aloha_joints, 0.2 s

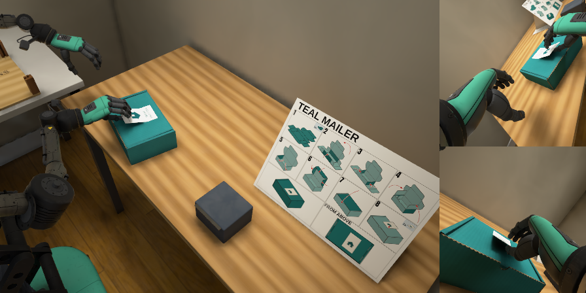R joints 50 -3 -86 75 -38 -84 95, 540 126 113, 72 -8 -69, 69 -8 72, 16, tips 15 31 125, 21 61 125, 4 62 126, -12 62 121, -28 64 110. L joints 52 83 -60 97 117 -33 -43, 518 363 168, 21 -15 -96, -79 56 -26, 73, tips 15 -3 124, 21 -91 125, 4 -91 125, -12 -91 121, -27 -92 108. Torso joints 305. Base. Camera 303 -741 848, 40 56 -73, 81 -58 0
[0.901, 1.455, -1.053, 1.697, 2.047, -0.571, -0.745, 0.76, 0.015, -0.003, 0.124, 0.021, -0.091, 0.125, 0.004, -0.091, 0.125, -0.012, -0.091, 0.121, -0.027, -0.092, 0.108, 0.871, -0.050, -1.499, 1.303, -0.657, -1.471, 1.660, 0.16, 0.015, 0.031, 0.125, 0.021, 0.061, 0.125, 0.004, 0.062, 0.126, -0.012, 0.062, 0.121, -0.028, 0.064, 0.110, 0.305, 0.000, 0.000, 0.000]

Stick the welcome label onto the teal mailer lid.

[0.900, 1.456, -1.053, 1.698, 2.048, -0.570, -0.745, 0.76, 0.015, -0.003, 0.124, 0.021, -0.091, 0.125, 0.004, -0.091, 0.125, -0.012, -0.091, 0.121, -0.027, -0.093, 0.108, 0.852, -0.043, -1.509, 1.348, -0.671, -1.509, 1.648, 0.15, 0.015, 0.032, 0.124, 0.021, 0.061, 0.125, 0.004, 0.062, 0.126, -0.012, 0.062, 0.121, -0.028, 0.063, 0.110, 0.305, 0.000, 0.000, 0.000]
